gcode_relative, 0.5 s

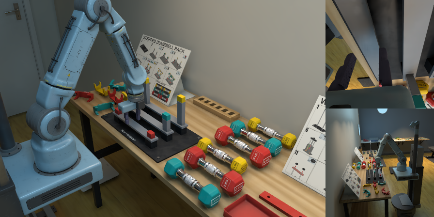R 433 37 78, 0 1 -100, 100 -1 0, 46. Base. Camera -183 -962 745, 53 70 -47, 79 -61 -2

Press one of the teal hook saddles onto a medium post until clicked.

G91 G1 X11.1 Y100.9 Z35.2 A12.8 B-0.7 C-3.2 S21.5
